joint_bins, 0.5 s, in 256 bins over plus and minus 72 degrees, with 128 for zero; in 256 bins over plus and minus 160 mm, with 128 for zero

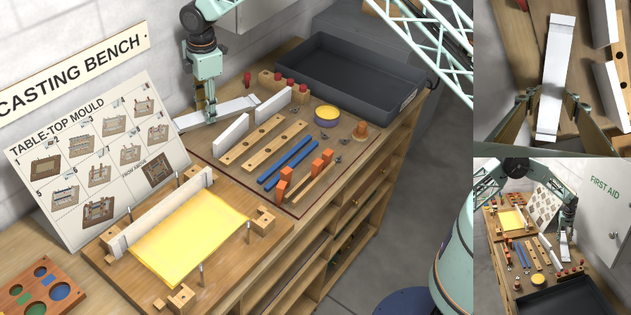R joints -9 52 79 0 49 -59, 941 137 46, 0 0 -100, -93 37 0, 59. Torso joints 131. Camera 85 977 996, 47 -54 -70, -76 -65 0

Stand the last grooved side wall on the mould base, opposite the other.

128 126 128 128 130 128 76 128
